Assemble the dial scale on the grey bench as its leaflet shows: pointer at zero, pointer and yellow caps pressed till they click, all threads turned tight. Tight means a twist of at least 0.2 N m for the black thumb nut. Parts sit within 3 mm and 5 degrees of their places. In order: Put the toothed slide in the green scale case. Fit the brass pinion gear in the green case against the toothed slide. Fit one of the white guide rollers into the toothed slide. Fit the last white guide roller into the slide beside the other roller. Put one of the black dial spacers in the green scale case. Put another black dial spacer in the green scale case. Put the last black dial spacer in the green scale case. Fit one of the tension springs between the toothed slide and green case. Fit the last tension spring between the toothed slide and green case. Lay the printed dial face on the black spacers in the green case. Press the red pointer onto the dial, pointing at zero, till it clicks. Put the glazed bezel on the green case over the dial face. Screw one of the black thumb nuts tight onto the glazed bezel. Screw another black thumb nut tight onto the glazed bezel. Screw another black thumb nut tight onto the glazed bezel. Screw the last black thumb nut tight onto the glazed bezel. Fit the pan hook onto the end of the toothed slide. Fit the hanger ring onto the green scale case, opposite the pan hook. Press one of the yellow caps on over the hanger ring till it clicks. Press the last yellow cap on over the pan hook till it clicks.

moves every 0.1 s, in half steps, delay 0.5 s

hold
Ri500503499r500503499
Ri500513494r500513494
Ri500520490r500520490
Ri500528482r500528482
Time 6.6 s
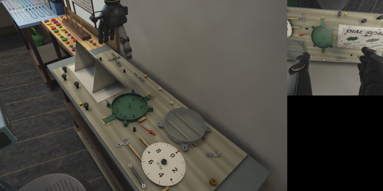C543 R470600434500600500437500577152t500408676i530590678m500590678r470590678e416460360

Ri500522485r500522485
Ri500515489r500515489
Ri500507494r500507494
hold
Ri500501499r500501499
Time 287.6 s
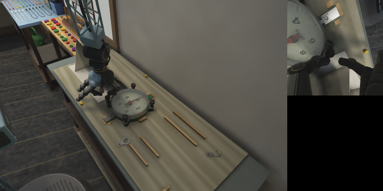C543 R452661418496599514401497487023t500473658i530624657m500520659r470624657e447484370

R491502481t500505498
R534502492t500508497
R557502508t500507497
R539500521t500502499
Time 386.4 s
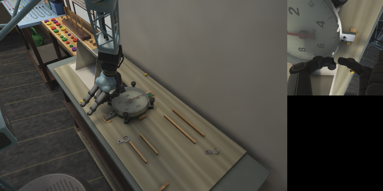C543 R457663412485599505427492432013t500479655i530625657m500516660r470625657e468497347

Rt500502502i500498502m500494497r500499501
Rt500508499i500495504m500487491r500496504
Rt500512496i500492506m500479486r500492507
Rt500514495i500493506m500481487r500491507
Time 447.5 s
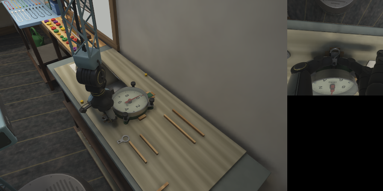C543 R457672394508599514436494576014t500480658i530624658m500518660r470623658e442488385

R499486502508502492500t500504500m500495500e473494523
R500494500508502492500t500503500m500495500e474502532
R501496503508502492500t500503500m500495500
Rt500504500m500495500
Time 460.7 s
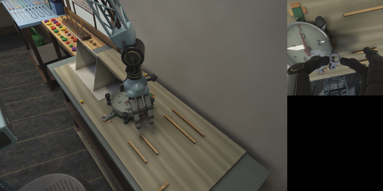C543 R495654396502600495545494411027t500473658i530594676m500524660r470596676e430488397

R534518585501480498500
R523518559501488498500
R515518537503492499500
R508518518
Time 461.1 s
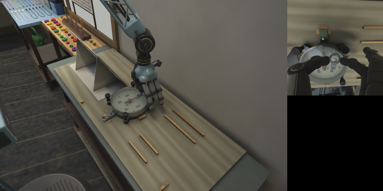C543 R504655421503600495562495422027t500473658i530594676m500524660r470595676e430497407

R504518506
R502512501500500500500
hold
hold
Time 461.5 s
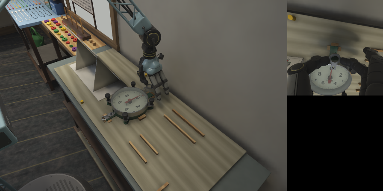C543 R509659435504600495570494428027t500473658i530594676m500524660r470595676e431504412

R498500499
hold
hold
hold
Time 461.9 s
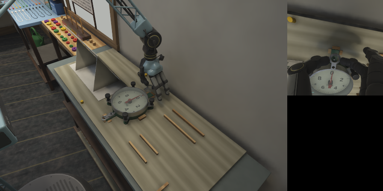C543 R510662436504600496571495429027t500473658i530594676m500524660r470595676e433508413

R507528503
R513550505500498500500
R509544504
R504516502
R496500498
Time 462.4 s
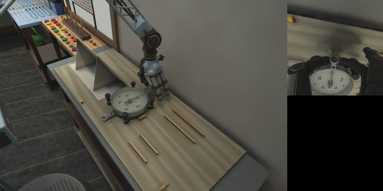C543 R510662436504600496570495429027t500473658i530594676m500524660r470595676e433508413

R497502497
R499504497
R499502497
R498502499
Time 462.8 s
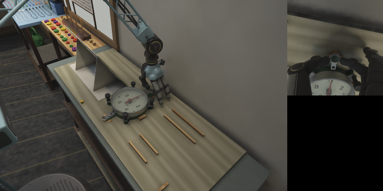C543 R511669437503600496571495430027t500473658i530594676m500524660r470595676e436513414

R498504499
R498504499
R500506500
R502510501
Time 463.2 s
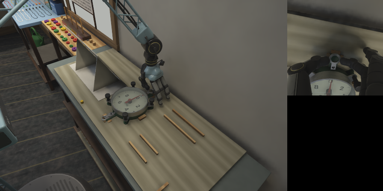C543 R511670436504600496571495430027t500473658i530594676m500524660r470595676e437513414

R502512501
R500508500
hold
hold
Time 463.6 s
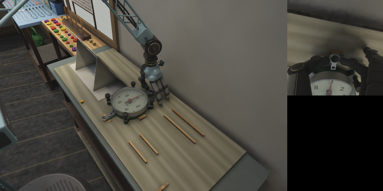C543 R511671436504600496571495430027t500473658i530594676m500524660r470595676e437514414

hold
hold
Rt500505498m500493497
Rt500500499m500499500
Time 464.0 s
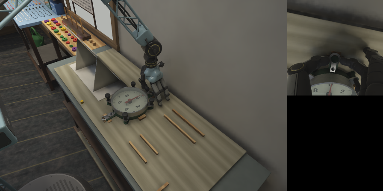C543 R511672437504600496571495430027t500473658i530594676m500523660r470595676e437515415

Rt500499500m500501500
hold
Rt500498500m500502500
Ri500507497m500503500r500507497
Ri500518490r500517491
Ri500520489r500519489
Ri500519488r500515490
